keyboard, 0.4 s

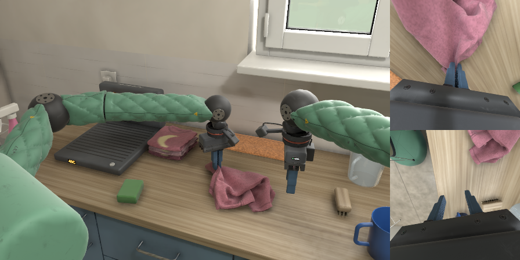R 235 560 755, 0 100 0, 21 0 98, 46. L 60 678 1016, 0 100 0, -94 0 -35, 4. Camera 744, -1 47 88, 100 2 0

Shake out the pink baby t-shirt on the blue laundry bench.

R> a28 f10 w11 e10 L> a42 f3 w7 q12 x3
